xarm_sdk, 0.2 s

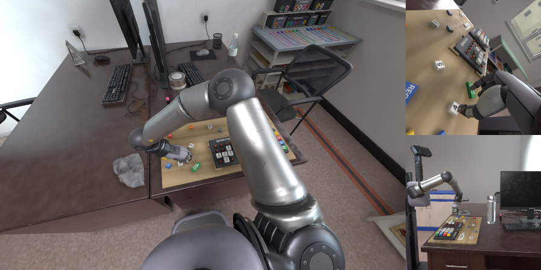R 371 10 57, -1 -4 -100, -21 -98 4, 23, tips 12 15 104, 13 64 105, 6 37 62, -8 34 55. Base. Camera 121 -16 572, 56 -13 -82, -22 -97 0
arm.set_servo_cartesian([370.7, 9.9, 57.1, 177.7, 0.0, -12.1])
arm.set_gripper_position(243)
arm.move_thumb(12.4, 14.7, 104.4)
arm.move_index(12.6, 63.9, 105.5)
arm.move_middle(5.6, 36.7, 61.9)
arm.move_ring(-8.5, 33.9, 55.2)
base.move(0.0, 0.0, 0.0)

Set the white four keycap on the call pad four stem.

arm.set_servo_cartesian([371.2, 27.2, 39.1, 179.7, -0.1, -4.3])
arm.set_gripper_position(248)
arm.move_thumb(12.5, 14.3, 104.4)
arm.move_index(12.6, 64.4, 105.4)
arm.move_middle(5.6, 36.6, 61.7)
arm.move_ring(-8.5, 33.9, 55.3)
base.move(0.0, 0.3, 0.0)
